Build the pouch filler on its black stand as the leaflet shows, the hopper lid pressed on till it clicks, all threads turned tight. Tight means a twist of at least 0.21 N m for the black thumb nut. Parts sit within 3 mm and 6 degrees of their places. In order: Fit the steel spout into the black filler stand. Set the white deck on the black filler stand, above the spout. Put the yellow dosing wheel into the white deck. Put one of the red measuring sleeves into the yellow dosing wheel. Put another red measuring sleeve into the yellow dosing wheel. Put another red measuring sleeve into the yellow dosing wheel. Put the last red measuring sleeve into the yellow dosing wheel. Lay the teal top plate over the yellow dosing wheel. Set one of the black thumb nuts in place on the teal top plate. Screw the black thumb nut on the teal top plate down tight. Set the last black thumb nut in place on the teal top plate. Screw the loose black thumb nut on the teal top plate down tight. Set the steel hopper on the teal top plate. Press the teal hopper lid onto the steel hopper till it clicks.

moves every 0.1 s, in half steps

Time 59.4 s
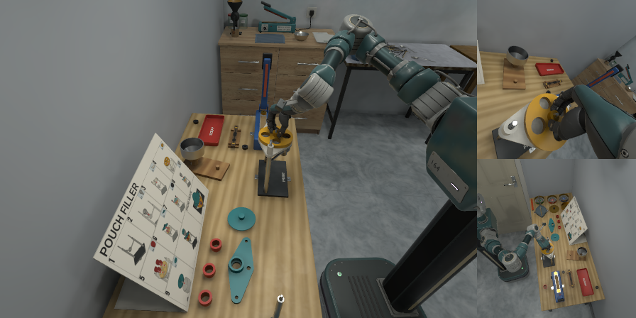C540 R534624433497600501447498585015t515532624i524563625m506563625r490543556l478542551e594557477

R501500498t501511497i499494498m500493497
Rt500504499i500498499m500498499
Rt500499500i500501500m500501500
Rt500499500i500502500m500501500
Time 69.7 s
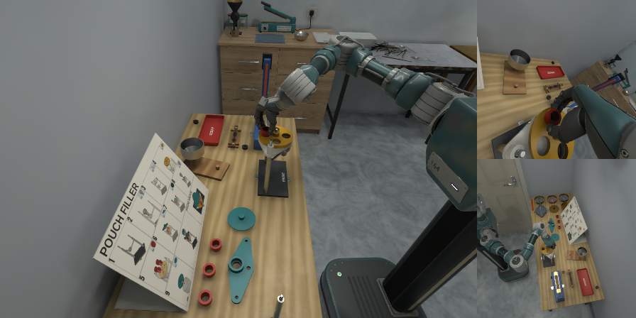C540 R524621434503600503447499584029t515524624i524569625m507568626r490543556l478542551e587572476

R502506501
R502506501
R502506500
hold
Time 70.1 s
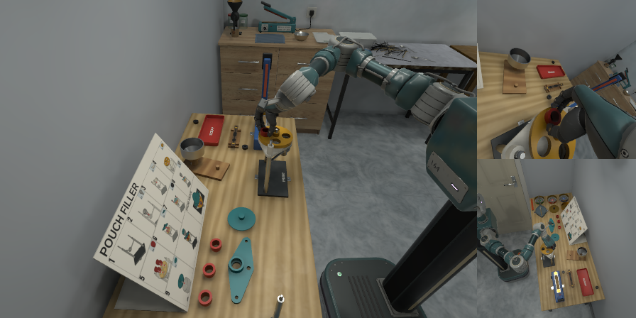C540 R524623434503600503447499584029t516524624i524569625m507568626r490543556l478542551e587572477

hold
hold
Rt500507499i500497500m500496499
Rt499500500i500499500m500499500
Rt500499500i500501500m500501500
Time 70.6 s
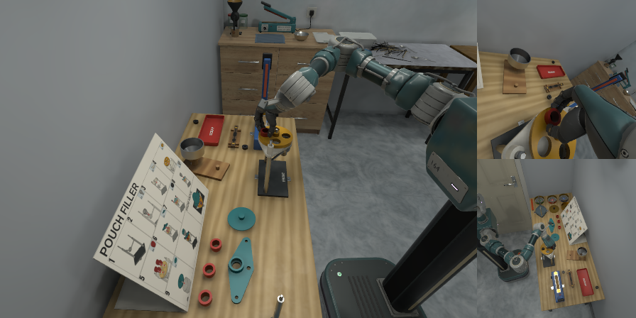C540 R524623434503600503447499584031t515523625i524569625m507568626r490543556l478542551e587572477

Rt500499500i500502500m500502500
Rt500499500i500503500m500503500
Rt500498500i500503500m500503500
Rt500497500
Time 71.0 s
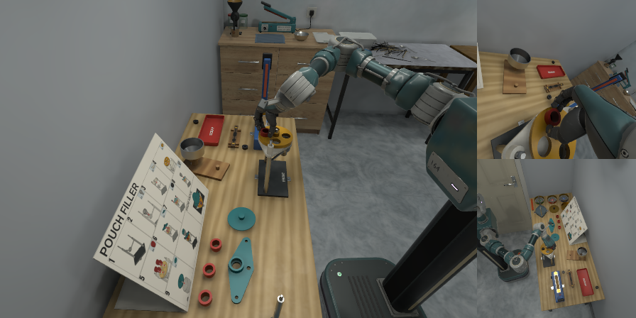C540 R524623434503600503447499584037t515521625i524573625m507572626r490543556l478542551e587572477

Rt500498500i500501500m500503500r500499502l500499501
Rm500502500r500498504l501498503
Rr501497505l501498506
Rt500501500r500499506l500499503
Rl500500502
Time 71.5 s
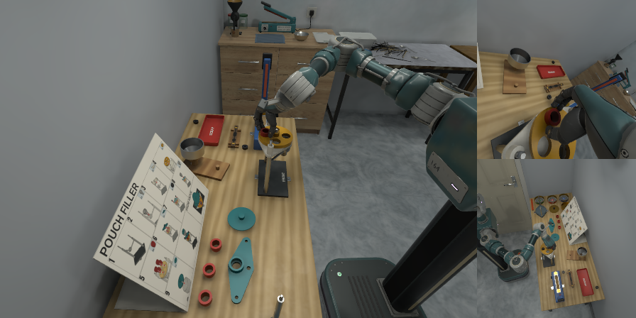C540 R524623434503600503447499584039t515520625i524573625m507574626r490540561l478540556e587572477

Rm500499499r500500504l500500502
Rr500500502
R501490498r500500502
R501476498l501500501
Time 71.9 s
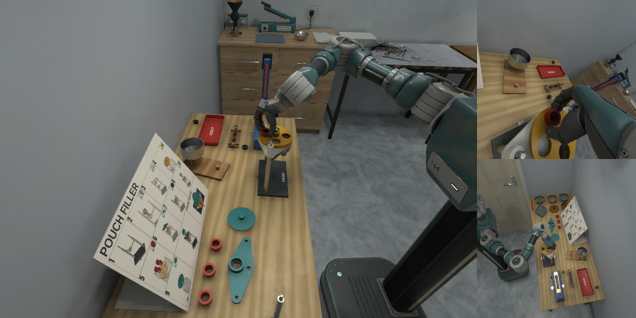C540 R524622434503600503447499584037t515521625i524573625m507573625r490541565l478540558e587572477

R500452490
R495426479500498500500l500500501e492460484
R480444453500496500500
R462498423500492500500l500499501
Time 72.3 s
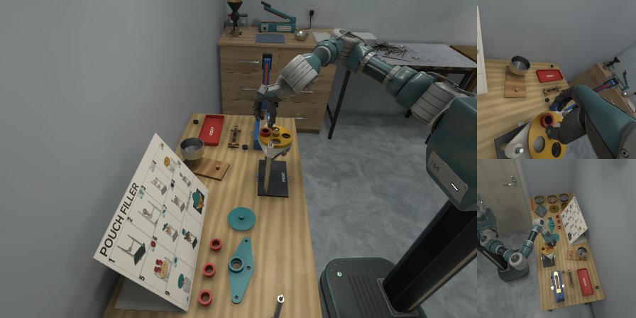C540 R522611430503600503445499584037t515521625i524573625m507573625r490541566l478540559e585566473

R451552401498490500500
R447572394498490500500
R452574397499490502500
R452574397499490502500
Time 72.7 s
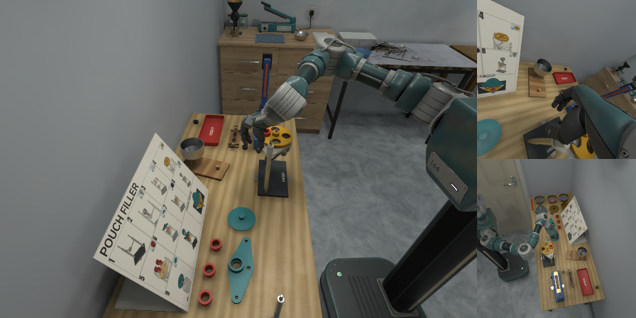C540 R511624409503600502440500580037t515521625i524573625m507573625r490541566l478539559e570569457

R452574399499490502500
R452574397499490502500
R452574399499490502500
R452574399499490502500
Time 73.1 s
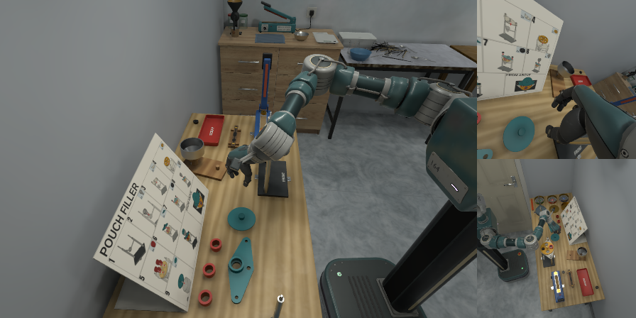C540 R500639388502600501434500575037t515521625i524573625m507573625r490541566l478539559e559577438

R452574399499490502500
R450572399499490502500
R453570402499490502500
R457566410499492502500
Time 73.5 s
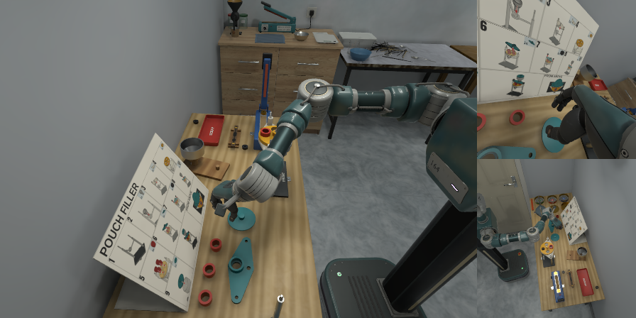C540 R490654367501600501429501570037t515521625i524573625m507573625r490541566l478539559e554587416

R466552428499494502500
R475534451499496504500
R487518474
R496508491500498502500
